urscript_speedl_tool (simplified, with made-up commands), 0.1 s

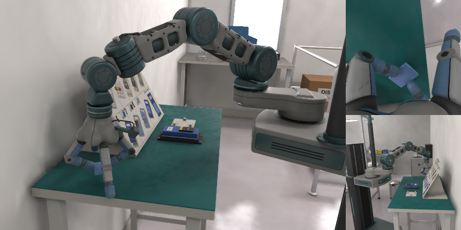R -173 402 718, -2 100 4, -93 -1 -37, 31, tips 0 -24 128, 122 0 140, 0 25 128, -119 0 142. Base. Camera 429, 1 32 95, 100 -3 0

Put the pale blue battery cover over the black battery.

speedl(in_tool([0.083, -0.277, -0.038, 0.04, 0.05, -0.72]), a=5)
rq_move(210)
set_thumb([0.000, 0.000, 0.000])
set_index([0.000, 0.000, 0.000])
set_middle([0.000, 0.000, 0.000])
set_ring([0.000, 0.000, 0.000])
set_base([0.000, 0.000, 0.00])
